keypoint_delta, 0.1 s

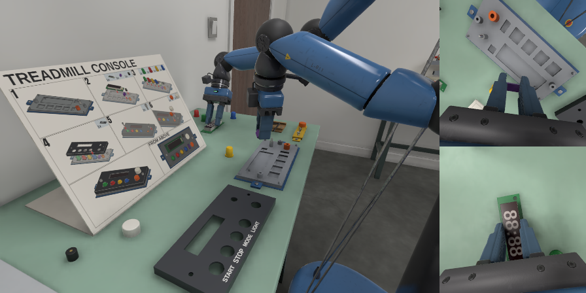R -20 304 896, -17 90 -40, -92 0 39, 27. L 114 228 608, 2 97 25, 7 25 -97, 23. Base. Camera 328, 1 41 91, 100 -2 0

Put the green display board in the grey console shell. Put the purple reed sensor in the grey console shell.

R500500500495500502505500498 L517502513519495517500499498 B500500500
